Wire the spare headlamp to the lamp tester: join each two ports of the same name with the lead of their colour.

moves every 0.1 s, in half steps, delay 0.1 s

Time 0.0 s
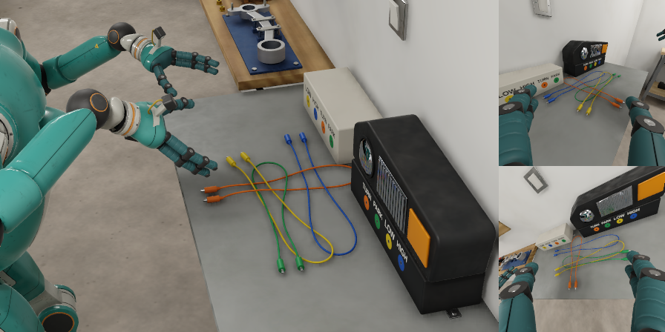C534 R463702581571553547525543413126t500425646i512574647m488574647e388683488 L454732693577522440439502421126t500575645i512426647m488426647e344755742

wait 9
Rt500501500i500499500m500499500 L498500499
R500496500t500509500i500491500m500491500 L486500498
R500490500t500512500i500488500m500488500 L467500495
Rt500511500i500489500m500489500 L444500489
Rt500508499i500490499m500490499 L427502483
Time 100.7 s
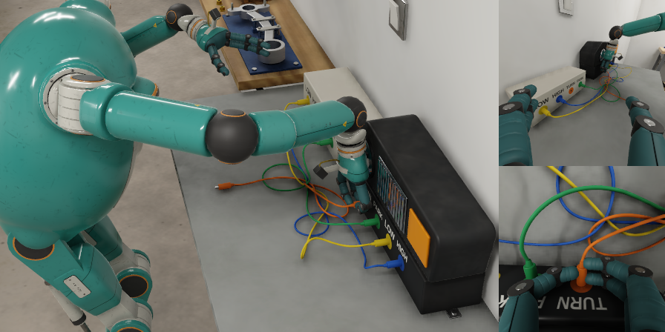C534 R543767609511599503470500595006t500487629i512510630m488511631e481691560 L485733717572522434433502426126t500575645i512426647m488426647e380755776

Rt500493501m500508500
Rt500498500i500503500m500503500
Rm500499500
Ri500499500m500498500
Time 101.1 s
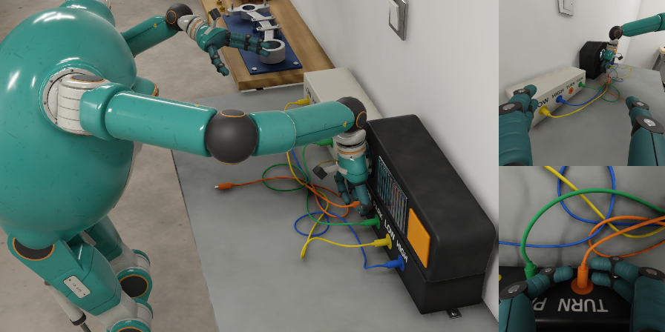C534 R542767609510599503470500595023t500480629i512519630m488520631e481691560 L485733717572522434433502426126t500575645i512426647m488426647e380755776

Rm500499500
R496492500
R487476499
R475464502501506498500
R458460510501516498500e485466480
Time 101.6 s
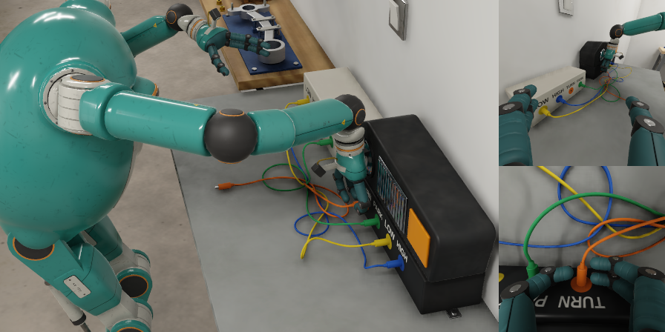C534 R541765609510599503470500595021t500480629i512519630m488519631e480690559 L485733717572522434433502426126t500575645i512426647m488426647e380755776

R456466516501526498500
R465476515499534497500
R475488513499536497500t500499500i500501500m500501500
R478492515502538496500
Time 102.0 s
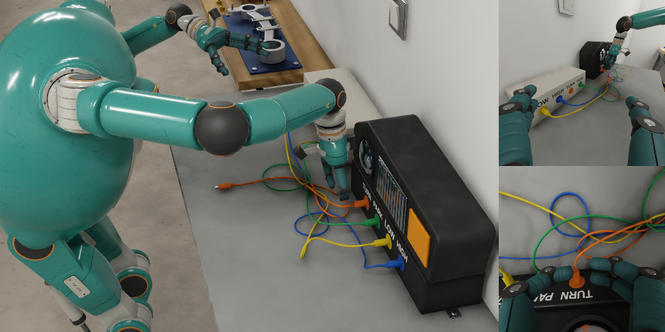C534 R533758612513599501488500599021t500480629i512519630m488519631e477684556 L485732717572522434433502426126t500575645i512426647m488426647e380754776

R478494515502538496500
R477494514502538496500i500501500m500501500
R478494515503538497500
R478496515503538497500
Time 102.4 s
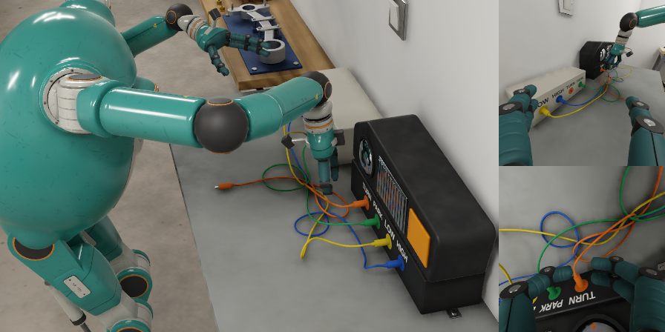C534 R528756615515599498517500599023t500479629i512519630m488519631e477683556 L485733717572522434433502426126t500575645i512426647m488426647e380755776

R478498515502538496500e503490508
R478498515503538497500
R479498517503538499500
R478500516503538499500
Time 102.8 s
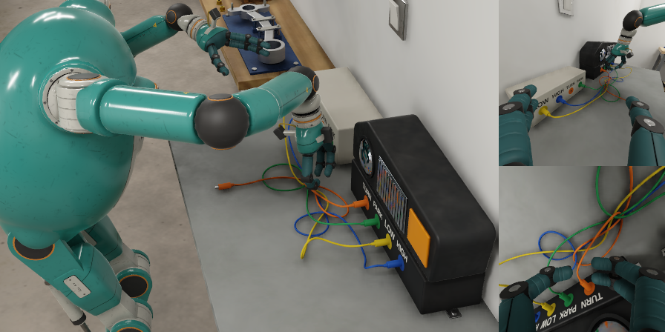C534 R523755618517598496544496590023t500479629i512520630m488520631e477681557 L485732717572522434433502426126t500575645i512426647m488426647e380754776

R478498516503538497500
R478498515503538497500
R478498515504538500500
R478498515504538500500
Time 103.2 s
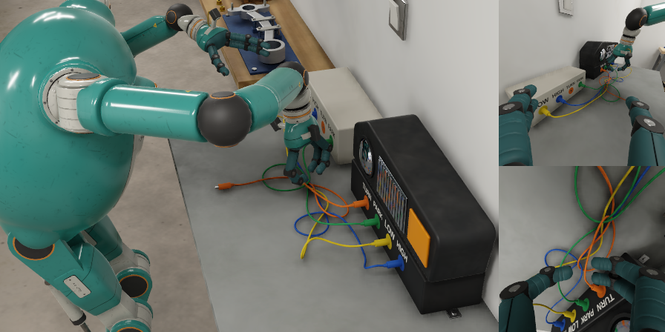C534 R518755621517598492568494573023t500479629i512520630m488520631e479681559 L485733717572522434433502426126t500575645i512426647m488426647e380754776

R478500515503538499500e506494511
R478500515503538499500e506494511
R478500515504538502500e506496511
R478498515504538502500
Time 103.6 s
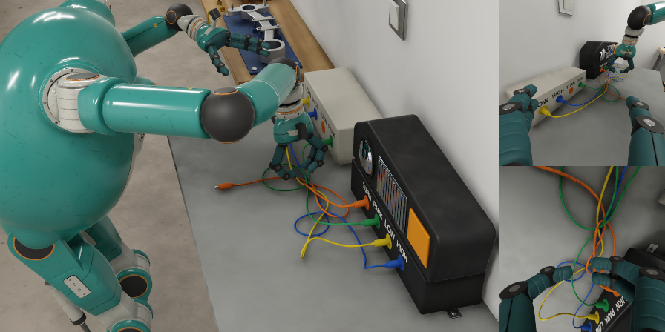C534 R513755624515598490586492550023t500479629i512520630m488520631e480681561 L485733717572522434433502426126t500575645i512426647m488426647e380754776

R477498514504538502500
R477500514504538500500
R478502515504538502500
R478500515504538502500
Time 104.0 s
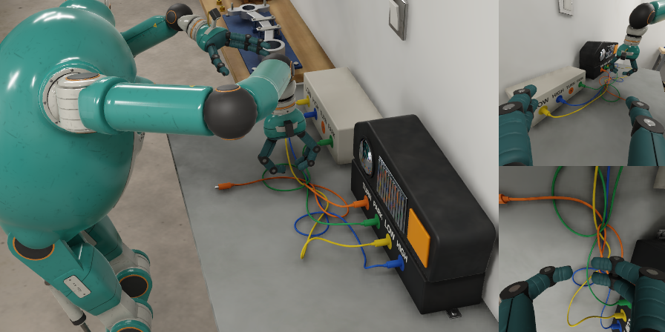C534 R508755627511599490597491523023t500479629i512520630m488520631e481681563 L485732717572522434433502426126t500575645i512426647m488426647e380754776

R479500513504538502500
R477500512503538503500
R477500512503538503500
R478500515501538503500e504494511
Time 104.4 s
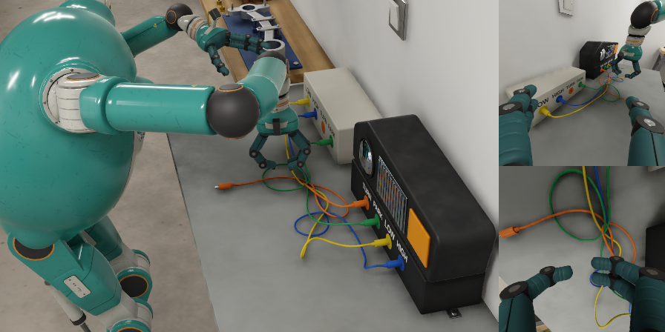C534 R503755630506599489600493494023t500479629i512520630m488520631e482681565 L485732717572522434433502426126t500575645i512426647m488426647e380754776

R478500515501538503500
R478500515503538503500
R477502512503538503500
R477502512501538503500
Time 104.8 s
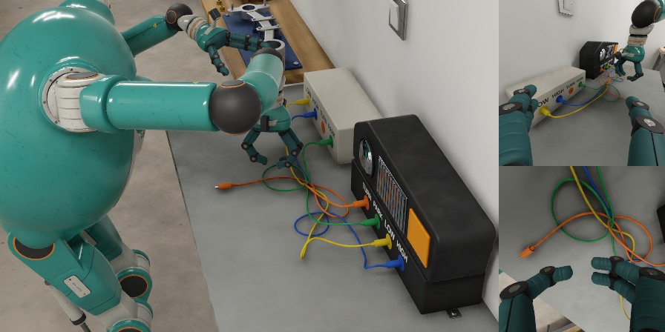C534 R498755633501599490593495465023t500479629i512520630m488520631e483681567 L485733717572522434433502426126t500575645i512426647m488426647e380754776

R477502512501538503500
R477500514500538504500
R478500515500538504500
R479500513501538503500
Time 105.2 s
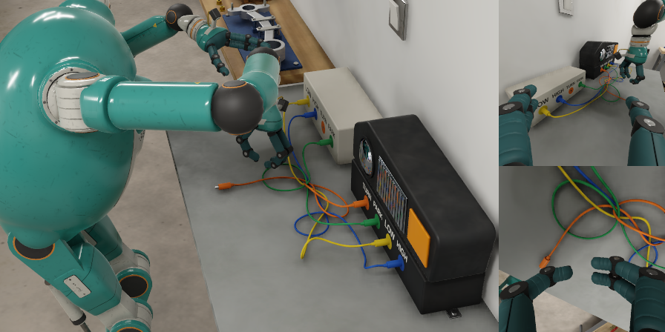C534 R493755636496599491579498439023t500479629i512520630m488520631e484682569 L485733717572522434433502426126t500575645i512426647m488426647e380754776

R477500512500538504500e502494505
R477500512500538504500
R477502514500538504500
R474502515498536504500
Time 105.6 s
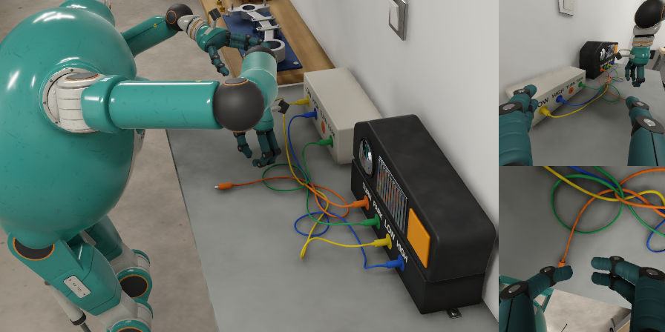C534 R488755639490599493558500419023t500479629i512520630m488520631e484681570 L485733717572522434433501426126t500575645i512426647m488426647e380754776

R477502512498528504500
R489500506499514502500
hold
hold
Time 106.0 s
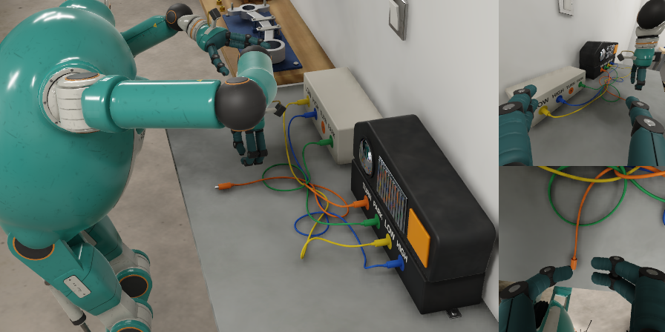C534 R483755641487599494541500409023t500479629i512520630m488520631e485682572 L485732717572522434433502426126t500575645i512426647m488426647e380754776

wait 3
R502500501
hold
R502500501
hold
hold
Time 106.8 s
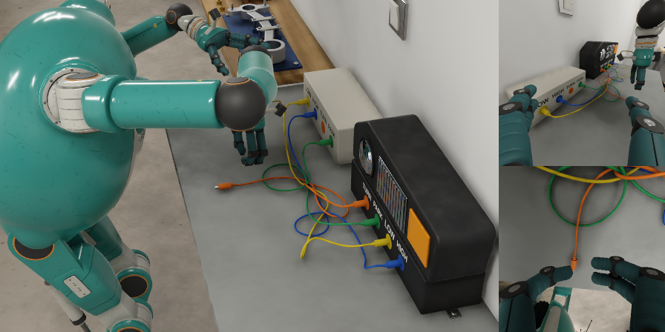C534 R483755641487599494541500409023t500479629i512520630m488520631e485682572 L485733717572522434433502426126t500575645i512426647m488426647e380754776

R485500509500506500500
R474500515500512500500
R480500511
hold
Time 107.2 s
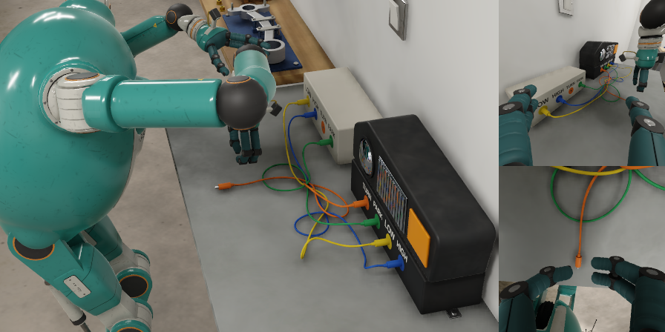C534 R480755643487599495536500407023t500479629i512520630m488520631e486682573 L485733717572522434433502426126t500575645i512426647m488426647e380754776

hold
hold
B496500500
B487499500
B479498500
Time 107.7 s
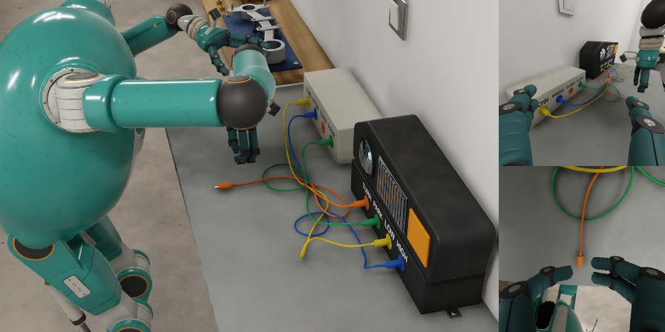C534 R480756643486599495536500407023t500479629i512520630m488520631e485682573 L485733717572522434433501426126t500575645i512426647m488426647e380754776

B480498500
hold
hold
hold
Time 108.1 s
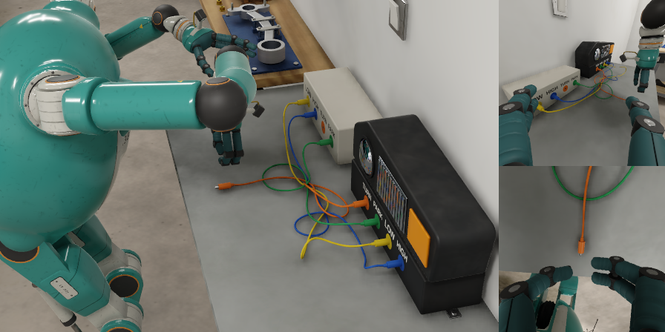C534 R471755641487599495536500407023t500479629i512520630m488520631e478682572 L476732715572522434433502426126t500575645i512426647m488426647e372754774

hold
hold
hold
hold
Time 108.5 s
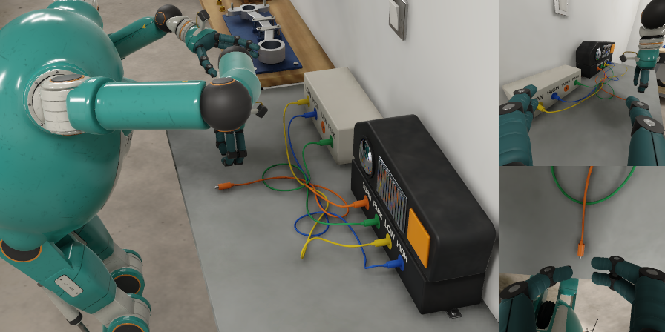C534 R472755642487599495536500407023t500479629i512520630m488520631e479682572 L477732715572522434433502426126t500575645i512426647m488426647e373754774

R500520500500504500500
R498540499500508500500
R496548498500508500500
R496548498500510500500
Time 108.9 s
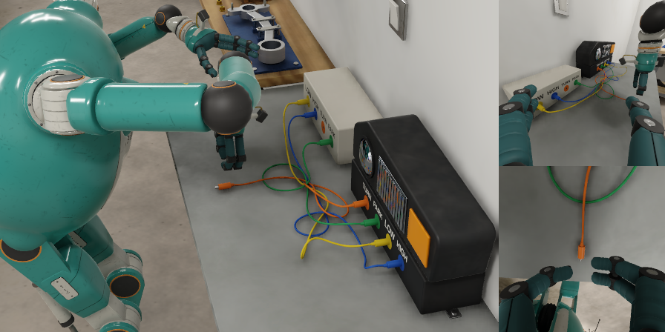C534 R472760642486599495533500406023t500479629i512520630m488520631e479684572 L478733715572522434433502426126t500575645i512426647m488426647e373754774

R498548499500510500500
R498546499500508500500
R498538499
R500528500t500504500i500496500m500496500
